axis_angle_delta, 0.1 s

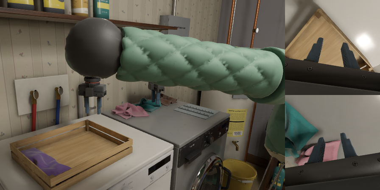R 789 -25 86, 0 -1 -100, -94 33 0, 37. L 797 415 127, 0 0 -100, -82 -58 0, 43. Base. Camera 36 944 449, 64 -72 -26, -74 -67 4

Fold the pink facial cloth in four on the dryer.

right position: 0.9 1.6 -0.4; rotation: -0.01 -0.15 -0.99 2.6
left position: 1.1 -3.0 -0.1; rotation: -0.01 -0.06 -1.00 6.9
base: 0.0 0.0 0.0
